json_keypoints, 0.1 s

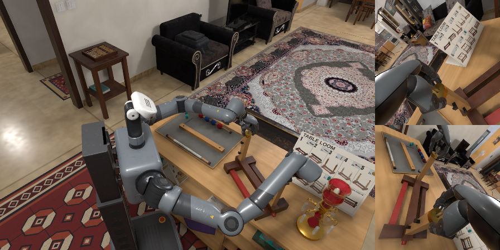R 663 -265 294, 0 0 -100, 38 92 0, 31, tips 17 24 123, 26 72 124, 6 71 124, -13 40 64. L 655 56 296, 0 1 -100, -100 3 0, 32, tips 17 -24 123, 26 -72 125, 6 -71 124, -13 -40 64. Base. Camera 4 -766 1223, 25 70 -66, 95 -32 2
{"right": {"points": [663.3, -264.8, 413.5, 653.1, -288.9, 293.7, 672.6, -241.5, 293.4], "thumb": [16.6, 24.2, 123.0], "index": [25.9, 72.4, 124.5], "middle": [5.6, 71.5, 123.9], "ring": [-13.2, 40.4, 63.9]}, "left": {"points": [655.3, 54.3, 415.6, 629.0, 56.3, 295.7, 680.6, 54.7, 295.4], "thumb": [17.0, -23.8, 123.4], "index": [25.9, -72.5, 124.5], "middle": [5.6, -71.4, 124.0], "ring": [-13.2, -40.1, 63.6]}, "base": [0.0, 0.0, 0.000]}

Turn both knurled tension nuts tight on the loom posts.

{"right": {"points": [662.4, -262.8, 414.5, 648.5, -275.2, 294.5, 675.8, -250.7, 294.4], "thumb": [18.5, 42.5, 118.6], "index": [24.9, 60.1, 121.5], "middle": [5.6, 61.4, 120.3], "ring": [-13.2, 40.4, 61.5]}, "left": {"points": [654.7, 56.1, 416.4, 638.1, 65.4, 296.5, 670.8, 48.5, 296.4], "thumb": [18.5, -42.8, 118.9], "index": [24.9, -61.1, 122.0], "middle": [5.6, -62.4, 122.0], "ring": [-13.2, -40.4, 61.3]}, "base": [0.1, 0.0, 0.000]}
